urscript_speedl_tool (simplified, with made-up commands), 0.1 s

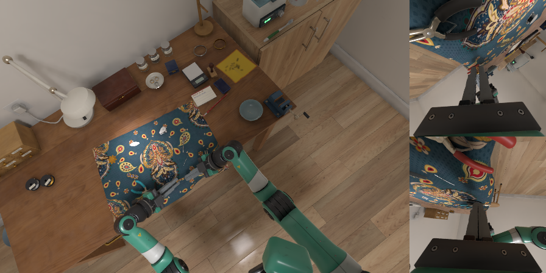R -154 893 119, -73 62 -28, 40 5 -92, 0. L -206 888 99, 55 55 63, -37 -51 77, 6. Base. Camera 1697, -9 95 31, 100 10 0

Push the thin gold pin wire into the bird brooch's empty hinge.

right: speedl(in_tool([-0.017, 0.004, 0.005, 0.00, 0.00, 0.00]), a=5)
right: rq_move(255)
left: speedl(in_tool([0.000, 0.000, 0.000, 0.00, 0.00, 0.00]), a=5)
left: rq_move(244)
set_base([0.000, 0.000, 0.00])
